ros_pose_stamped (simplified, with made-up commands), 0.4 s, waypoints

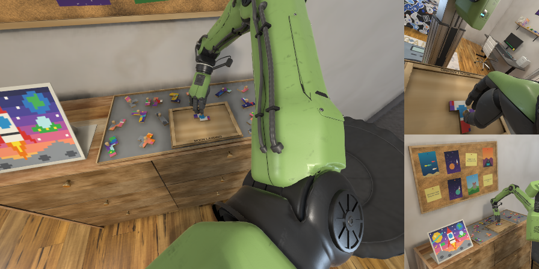R 464 -344 58, -1 0 -100, -45 89 1, 14, tips 15 33 125, 23 62 126, 6 61 125, -10 40 66. Base. Head -40 52. Camera 108 -49 476, 47 -39 -79, -64 -77 0
pose: {position: {x: 0.4638, y: -0.3439, z: 0.0578}, orientation: {x: 0.234, y: -0.972, z: -0.004, w: 0.006}}
gripper: {position: 0.0139}
thumb: {thumb_x: 0.0149, thumb_y: 0.0327, thumb_z: 0.1247}
index: {index_x: 0.0234, index_y: 0.0618, index_z: 0.1260}
middle: {middle_x: 0.0060, middle_y: 0.0615, middle_z: 0.1253}
ring: {ring_x: -0.0101, ring_y: 0.0404, ring_z: 0.0658}
base: {forward: 0.0000, left: 0.0000, turn_left: 0.000}
head: {pan: -0.696, tilt: 0.908}

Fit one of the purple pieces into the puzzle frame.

pose: {position: {x: 0.4717, y: -0.3993, z: 0.0626}, orientation: {x: 0.050, y: -0.999, z: 0.000, w: 0.006}}
gripper: {position: 0.0183}
thumb: {thumb_x: 0.0149, thumb_y: 0.0302, thumb_z: 0.1247}
index: {index_x: 0.0234, index_y: 0.0634, index_z: 0.1260}
middle: {middle_x: 0.0060, middle_y: 0.0639, middle_z: 0.1253}
ring: {ring_x: -0.0101, ring_y: 0.0404, ring_z: 0.0659}
